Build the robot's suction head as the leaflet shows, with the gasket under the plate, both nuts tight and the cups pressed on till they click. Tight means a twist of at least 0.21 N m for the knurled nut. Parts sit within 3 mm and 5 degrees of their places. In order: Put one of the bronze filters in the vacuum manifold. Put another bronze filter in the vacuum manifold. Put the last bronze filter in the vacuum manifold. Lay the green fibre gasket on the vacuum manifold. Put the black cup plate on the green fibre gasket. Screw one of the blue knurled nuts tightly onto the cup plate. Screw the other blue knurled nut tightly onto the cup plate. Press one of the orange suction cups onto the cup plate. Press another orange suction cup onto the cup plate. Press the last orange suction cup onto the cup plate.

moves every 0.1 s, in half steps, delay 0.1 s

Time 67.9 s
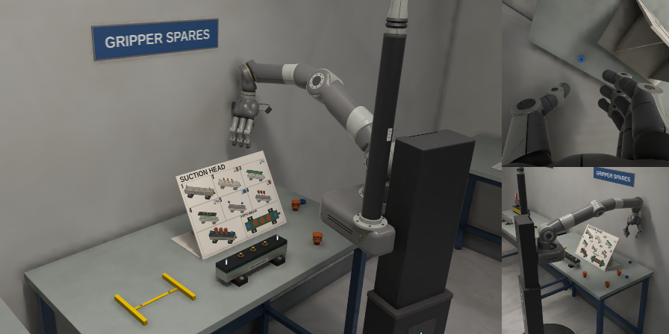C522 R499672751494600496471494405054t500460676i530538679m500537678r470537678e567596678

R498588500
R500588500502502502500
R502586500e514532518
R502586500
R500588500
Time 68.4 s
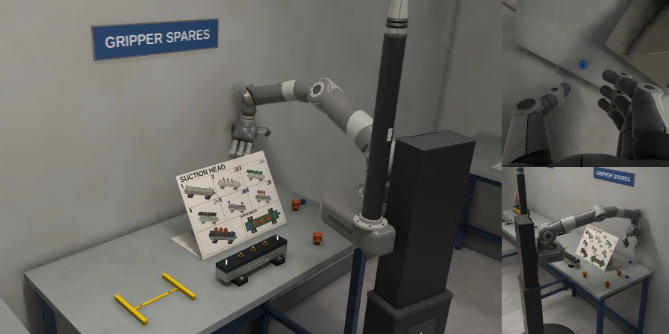C522 R499699751493600496470495405054t500460676i530538679m500537678r470537678e569607683

R498586500
R498580498
R500574498
R500550500
R500520500
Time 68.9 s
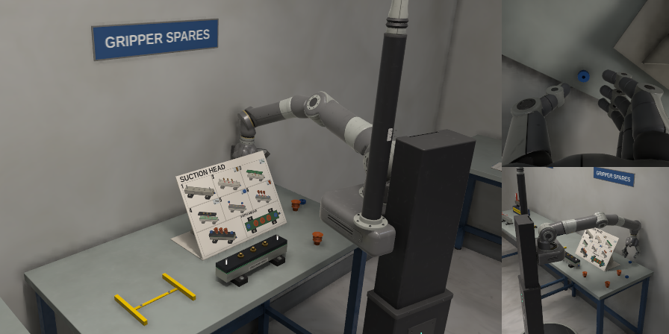C522 R499719751494600496470494405054t500460676i530538679m500537678r470537678e567617684

hold
hold
hold
hold
hold
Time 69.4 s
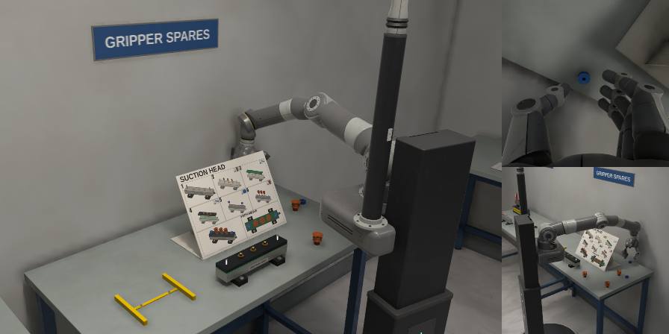C522 R499720751493600497470495405054t500460676i530538679m500537678r470537678e567619685

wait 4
R500526500500498500500t500506500i500493500m500494500r500494500
R500550502t500512500i500487500m500487500r500488500
R500556500t500512500i500487500m500487500r500488500
R500542500i500493500m500493500r500493500
R500522500t500508498i500495499m500496499r500496499
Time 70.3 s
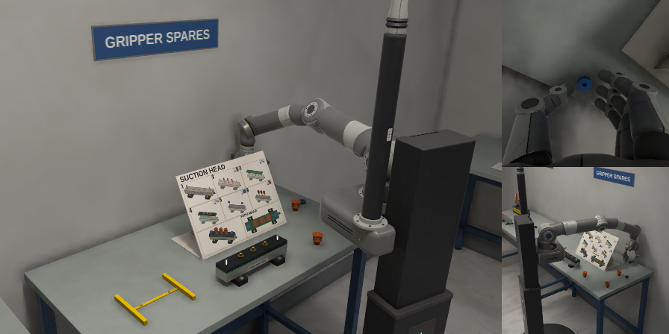C522 R499729751493600496471495405036t500469676i530528679m500528679r470528678e565625685

R500506500t500503500i500496500m500496500r500497500
R500500500t500508498i500495499m500495499r500496499
Rt500517494i500490497m500489497r500491498
Rt500527488i500486494m500484494r500486495
Rt500522490i500490496m500485494r500490496
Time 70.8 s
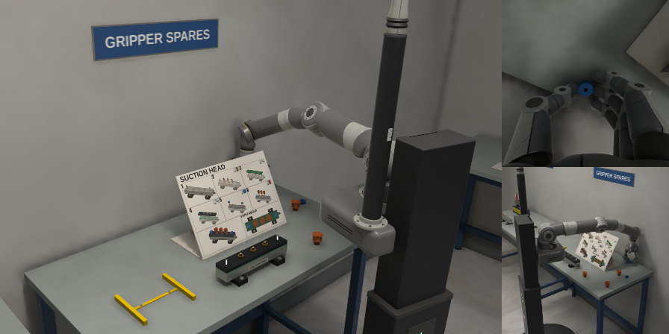C522 R499731751493600497471495404025t500476675i530520677m500525679r470522677e565627685

Rt500516494i500494499m500483495r500494499
Rt500507498i500501501m500482495r500501501
R502494498t500502500i500503502m500483496r500503502
R515468494500504498500t500500501i500505502m500484496r500505502
R529442489500512498500t500499501i500506502m500487497r500505502
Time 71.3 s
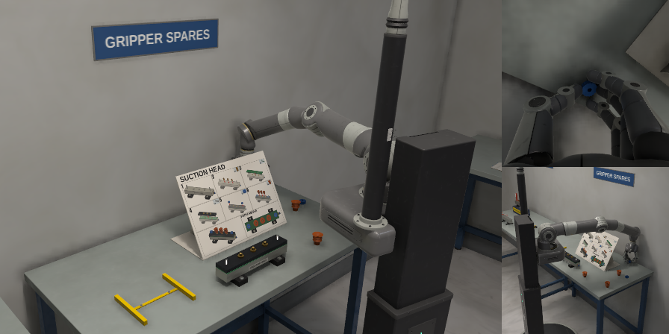C522 R499731751493600497471495404024t500482673i530511675m500530679r470513675e565626685

R554444482500520500500t500499501i500505502r500505502e565414511
R574462472498526500500t500499500i500504501m500491497r500504501
R586474465498532500500i500503501m500493498r500504501
R591478460498536500500t500501500i500503501
R597482456498536500500
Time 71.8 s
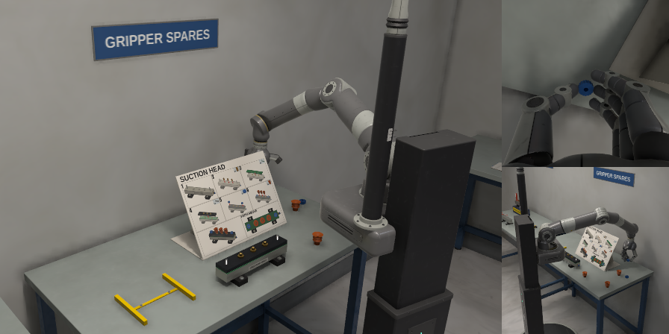C522 R515719745493600499451496413026t500475676i530518677m500524678r470520677e583603686

R601484459498536500500t500505498i500499500m500493498r500499500
R599486457498536500500t500506498
R596486450498532500500
R587486437498522500500
R577484426498512500500
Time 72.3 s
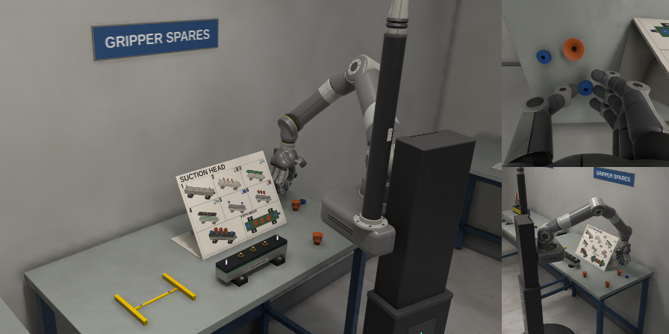C522 R542715732493600501425495434026t500475676i530518678m500524678r470520677e601582679

R558484414498500500500t500505499
R539484404498486498500t500504499m500494499e531450459
R519484397498474498500i500501500r500501500e520456460
R503484396498464500500
R487486396498456500500t500503499m500494498
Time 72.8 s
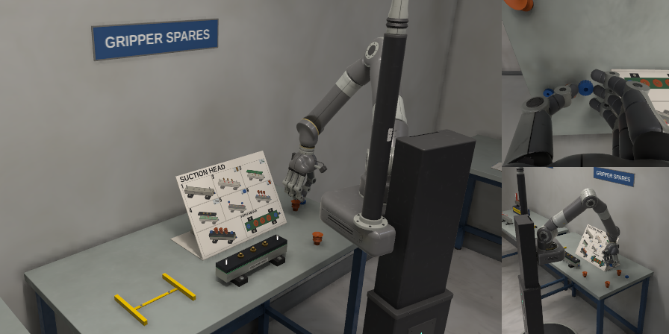C522 R556711708493600501428495430026t500475676i530518677m500524679r470520677e611566667

R477486397498450500500r500501500
R469486398498446500500t500502499m500495498
R463488401498444498500t500503499m500494498
R457490401498442498500t500505499r500499500
R455490400498442500500t500507498i500499499m500493498
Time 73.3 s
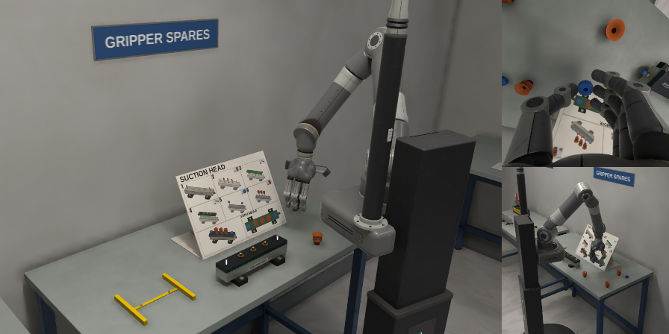C522 R550707679494600497469496405026t500474676i530519678m500524678r470521677e607558659

R456490403498442500500t500508497i500498499r500498499
R456492403498442500500t500507498
R454496402498442502500t500506498r500499500
R454498402498442502500
R461506413500450500500m500491497
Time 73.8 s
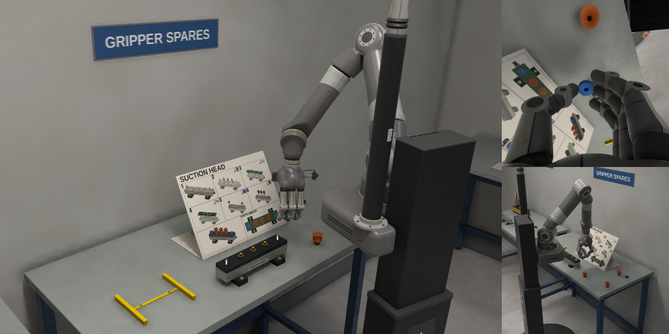C522 R537705651497600494525495403025t500476676i530517677m500525679r470519677e597556655

R470520428500460500500m500491498
R481520456498474500500m500492498
R494510485t500505499
Rt500504499i500501501m500493498
R502498498r500501500
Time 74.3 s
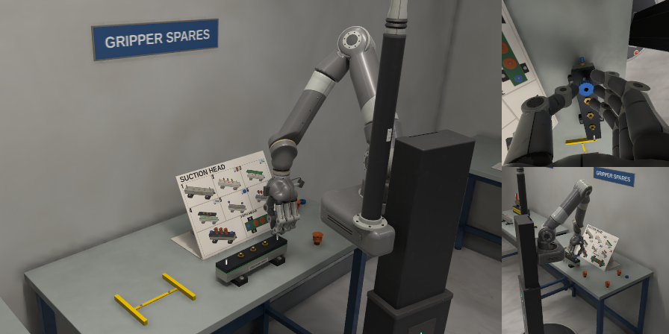C522 R530708635499600493555495416025t500476676i530517677m500525679r470519677e586558656

hold
R498500500t500503499
Rt500502499i500501500m500494498r500501500
hold
R502500500
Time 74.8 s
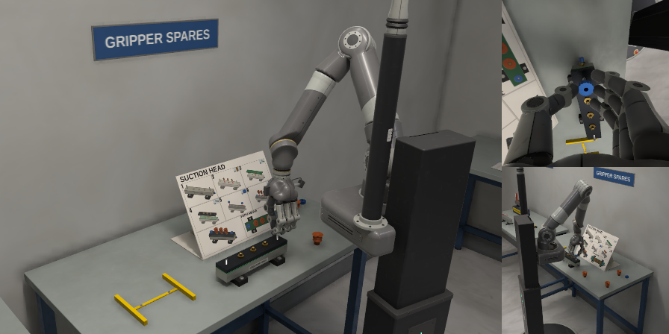C522 R530708635499600493554495416026t500475676i530519678m500524679r470520677e586558656

Rt500505499i500499500m500493498r500499500
Rt500508498i500498499m500492498r500498499
Rt500509497i500497499m500491497r500497499
R498502500t500508498m500491498
R498510502t500506498i500499500m500492498r500499500
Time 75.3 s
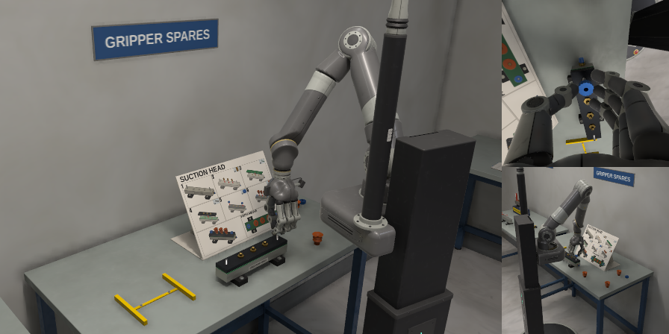C522 R530708635499600493554495416025t500476676i530517677m500524679r470519677e586558656

R500516502t500505499i500501500r500501501
R500518502t500503500m500492498r500502501
R500516500t500502500i500502501m500493498
R502512500504500498500t500502499m500494498r500502500
R502508500508500499500t500502499
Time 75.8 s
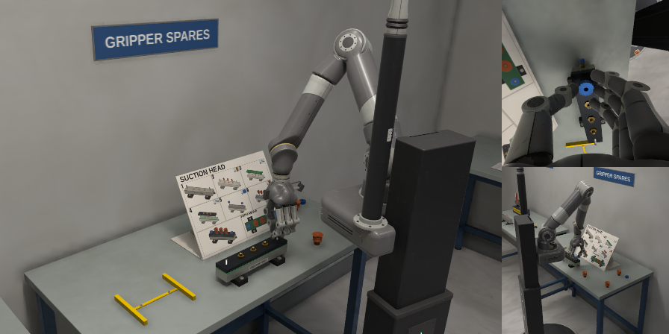C522 R530712636499600493554495416026t500475676i530518677m500524679r470519677e581561657

R500506498510500499500i500501500r500502500
R500504498510500499500t500502499i500501500m500496499
Rt500503499m500495499
R502500500t500505499i500499500m500494499r500499500
Rt500507498m500493498r500498500
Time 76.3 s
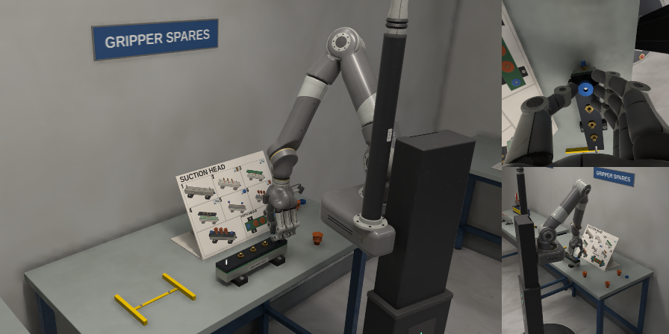C522 R530713635500600500554500416026t500475676i530519678m500524679r470521677e577559653

Ri500498499
R502502500500510500500
R502502500500548500500t500505499i500500499m500494499e483488476
R502500500500584500500t500503499i500501501m500495499r500501500
R498498500500602500500i500502501
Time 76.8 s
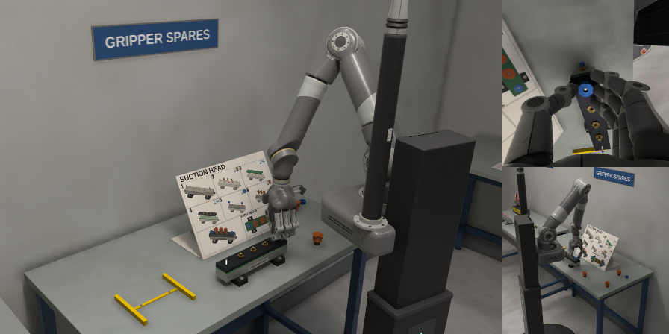C522 R530714636500600500531500405024t500476676i530517677m500524679r470520677e574557649

R500500500500606500500t500501499m500496499
R500500500500606500500r500501500
R500500500500606500500t500501500i500501500
R500500500500606498500t500502499
R500498500500606498500t500505499i500499500m500495499r500499500
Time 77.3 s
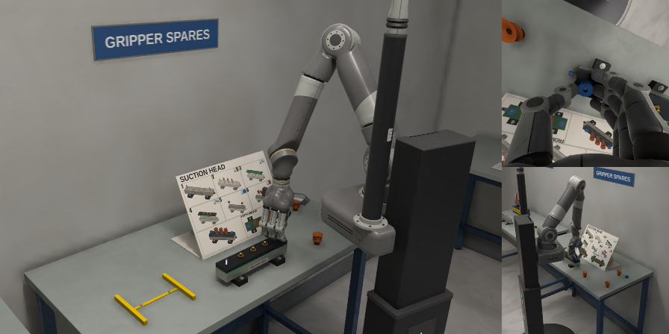C522 R530714635500600500443500418025t500475676i530519678m500523679r470521677e570554643

R500498500500606500500
R500500500500606500500
R500500500500606500500
R500500500500606500500t500503499
R500500500502606500500i500501500r500501500
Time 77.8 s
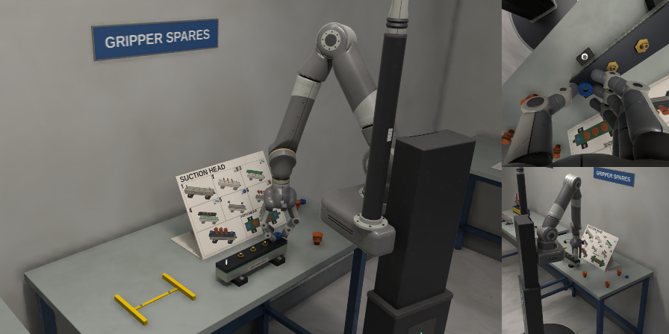C522 R530714635500600500400500506024t500476676i530518678m500523679r470520677e565552634

R498498502502606500500t500502499
R500498502500606500500m500496498
R500500502500606500500m500497499
R500500500500606500500
R500498500500606500500t500506498i500499500m500496499r500499500
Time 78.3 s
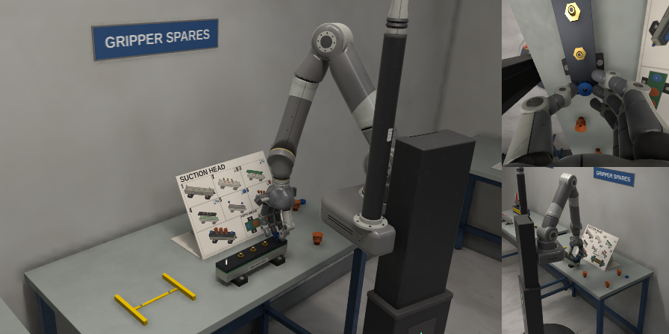C522 R530714636500600500464500593025t500474676i530519678m500522678r470521677e560551625

R500500500502606500500t500508498i500498500r500498500
R500500500502606500500m500495499
R500498502500606500500t500507498
R500500502500606500500t500505499
R500500502502606500500t500504499i500501500m500496498r500501500
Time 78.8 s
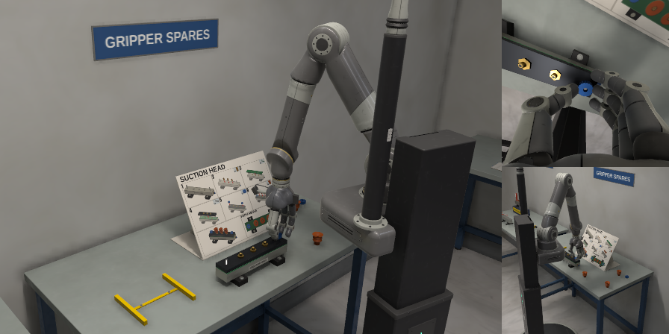C522 R530714635500600500554500584024t500475676i530518678m500523679r470519677e557551619

R500500502502606500500t500503499
R500500502500606500500t500503499i500502500m500496499r500502500e488502477
R502500502500606500500t500502499m500496499
R502500502500604500500
R500500500500598500500
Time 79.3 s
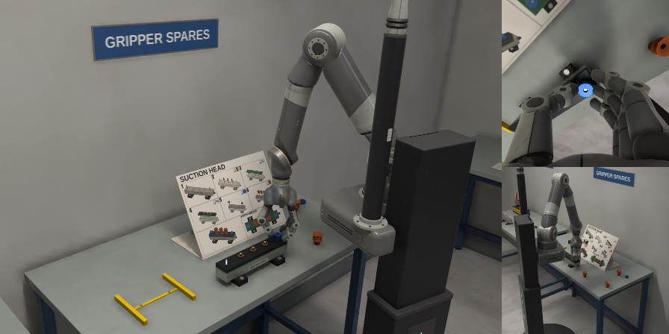C522 R530714636500600500600500496025t500475676i530519678m500523679r470521677e553551611

R500500500500560500500t500503499
R500500500502518500500t500504499i500499500m500495499r500499500
hold
Rt500503499
hold
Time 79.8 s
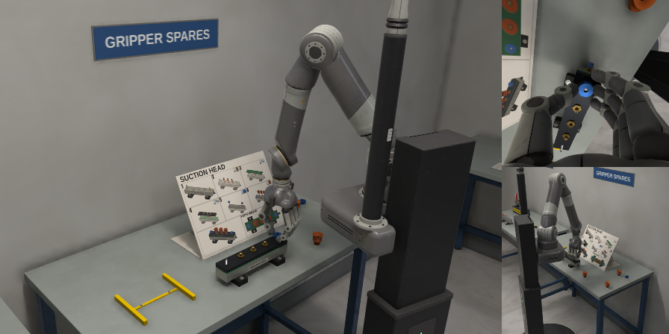C522 R530714635500600500587501451025t500476676i530519678m500524679r470521677e551552606

hold
Rr500501500
R502500500t500502499i500501500
Rt500501500m500496499
R500500500500502500500
Rt500503499m500495498
hold
Rt500502499m500498499
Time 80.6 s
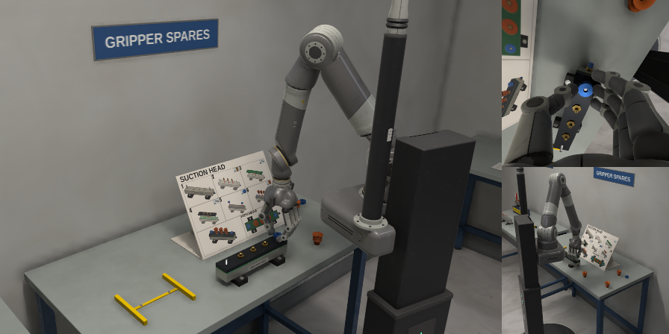C522 R530714635500600501587501451025t500475676i530519678m500523679r470521677e551552606

R502500502498502500500t500499500m500500501
R502502500t500498500i500502500m500502500r500502500
R502508500500500500500t500497500i500503500m500503500r500503500
R500508500500474500500t500496500i500505500m500504500r500505500
R500504500500434500500t500495500i500507500m500505500r500505500
R500500500500408500500t500497500m500503499
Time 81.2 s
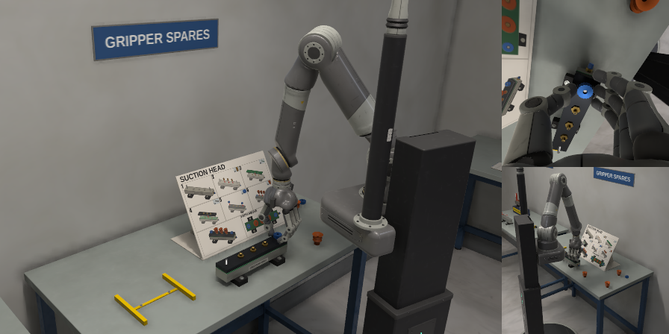C522 R530715636500600500590500457031t500472676i530522678m500526679r470524678e550553608

R502500500500400500500m500501499
R500500500500400500500
R500500500500400500500
R500498500500400500500
R500498500500402500500
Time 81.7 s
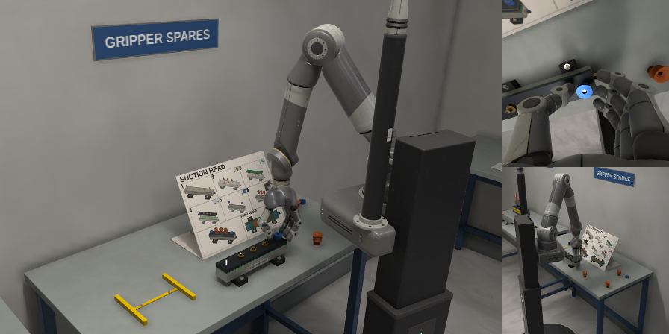C522 R530715636500600500588500548036t500469676i530527678m500529678r470527678e554552615

R500500500498402500500
R500500500498400500500e516500536
R500500500500400500500
R500500500500402500500
R500500498500402500500
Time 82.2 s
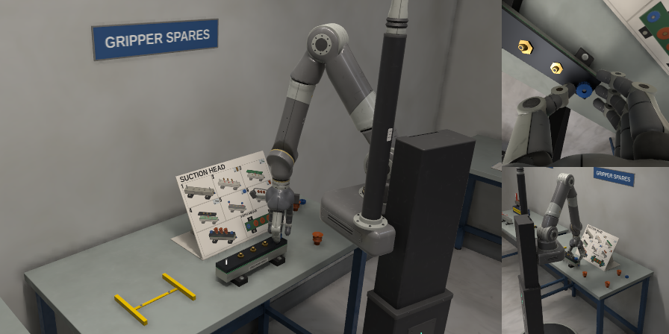C522 R530715636500600500509500600036t500469676i530528678m500529678r470527678e557551622

R500500500498402500500
R502500500498400500500
R502500500500400500500
R500500500500402500500
R500500500500402500500
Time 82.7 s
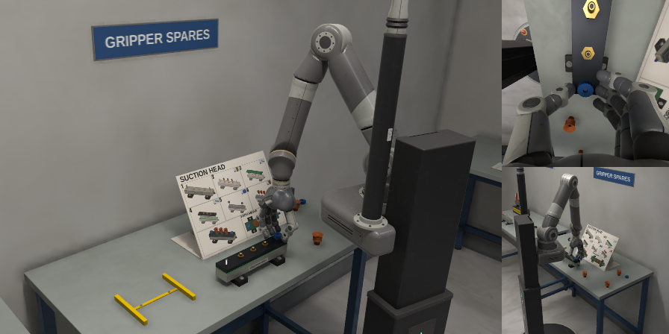C522 R531715636500600500423500564036t500469676i530528678m500529678r470527678e561552629

R500500500500400500500
R500500500500400500500
R500500500500402500500e520508536
R500500500500400500500
R500500500500400500500
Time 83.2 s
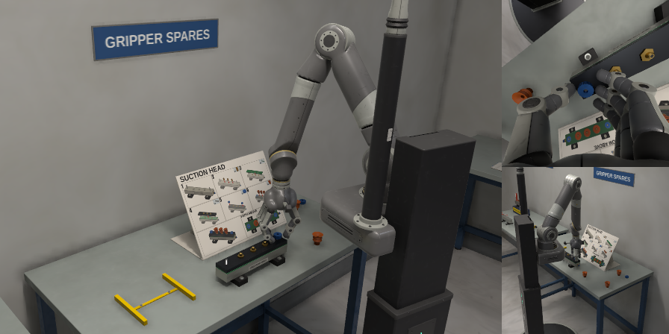C522 R530715635500600500404500472036t500469676i530528678m500529678r470527678e565553637

R502500500500402500500
R500500500500402500500
R500500500500400498500
R500500500500400498500
R500500500500400500500
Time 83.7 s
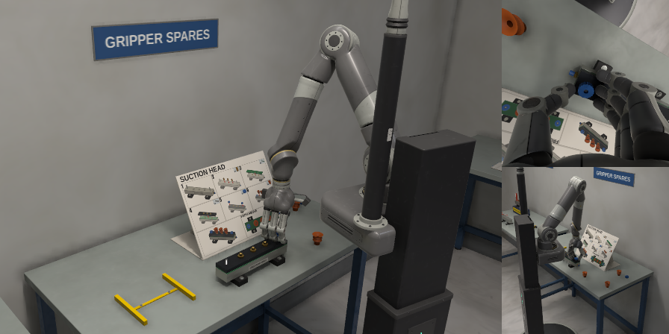C522 R531715636500600500469500405036t500469676i530528678m500529678r470527678e570556645

R500500500500400500500
R500500500500400500500
R500500500498424500500
R500500500500466500500
hold
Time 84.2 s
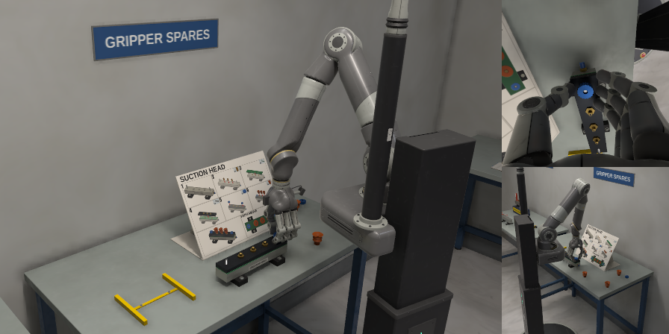C522 R531715636500600500557500418036t500469676i530528678m500529678r470527678e574559652

R500500498500500500500
hold
hold
R500500500500502500500t500505500i500496500m500495500r500496500
hold
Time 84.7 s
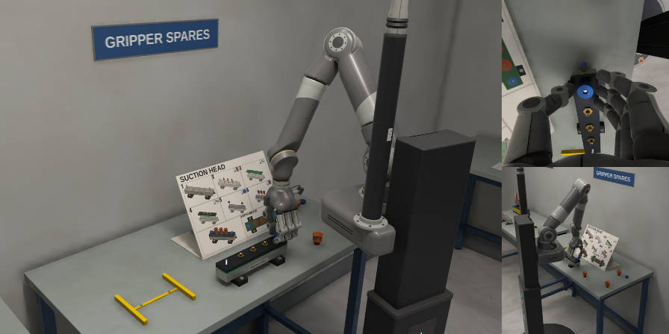C522 R531715636500600500558500419036t500469676i530528678m500529678r470527678e574559652

R500500500500502500500t500505500i500496500
R500500500500510500500t500505500i500496500m500495500r500496500
R500500500500546500500t500504500i500496500
R500500500500582500500t500510496i500496499m500495498r500496499
R500498500500598500500t500520491i500491497m500490496r500492497
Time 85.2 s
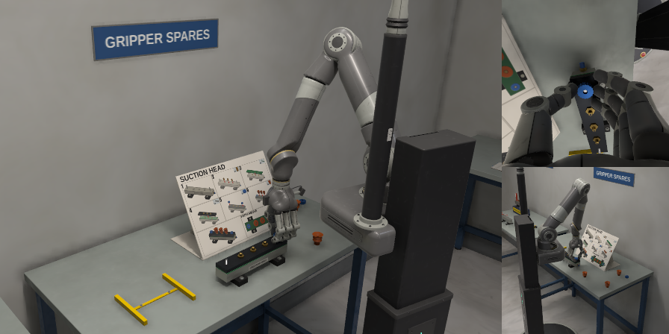C522 R530715635500600500536500407025t500475676i530521678m500523678r470522678e572558650

R500498500500600500500t500525488i500489496m500486495r500489496
R500498498500600500500t500522490i500492497m500486495r500492497
R500498496500600500500t500521492i500495499m500483495r500494499
R498498496500600500500t500519493r500498500
R496496496500600500500t500517493i500500501m500483495e487490472
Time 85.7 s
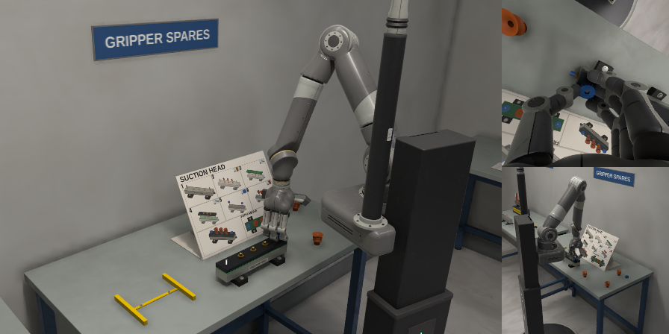C522 R531715636500600500451500413022t500480674i530511674m500525678r470512674e569555644

R496496498502600500500t500514495i500502501m500486496r500502501
R496498498502600500500t500511496i500504501m500488497r500504502
R496498500500600500500t500507497i500505501m500490497r500506502
R496498502500600500500t500505498i500505502m500491498r500506502
R496498502500602500500t500504498i500504501m500492498
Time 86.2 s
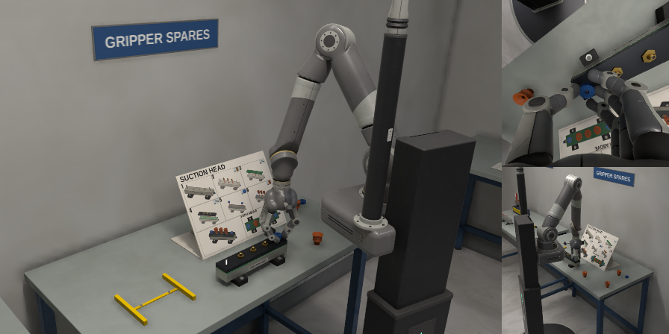C522 R531715635500600500400500501023t500479675i530514676m500525678r470515676e564553634

R498498502500602500500t500505499m500490498
R498498504500600500500t500509497i500501500m500490497r500500499
R500498504500600500500t500512496i500498499r500498499
R500498502500600500500
R500498502502600500500m500490497
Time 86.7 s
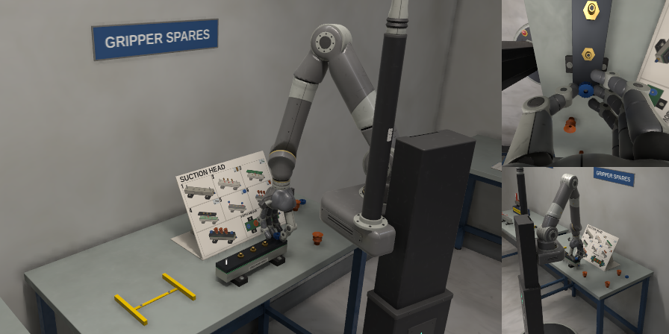C522 R530715635500600499437500578023t500477676i530517676m500523678r470517676e561552629

R502498504502602500500i500499500e490500479
R502498504500602500500t500511496
R502498504500600500500
R502498504500600500500t500510497i500501501m500491497r500501501
R502498504500600500500
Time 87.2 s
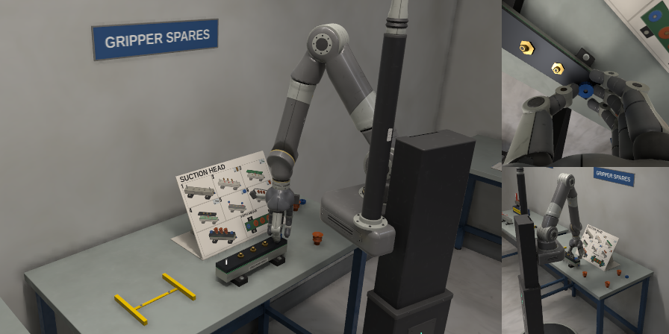C522 R530715635500600500538500592023t500477676i530515676m500523678r470516676e557552621

R504498504500600500500t500510497
R504498502500600500500t500510497m500492497
R504500502500600500500t500509497i500501500m500493498r500501500
R504500502500602498500t500508497
R504498502500602498500t500507498
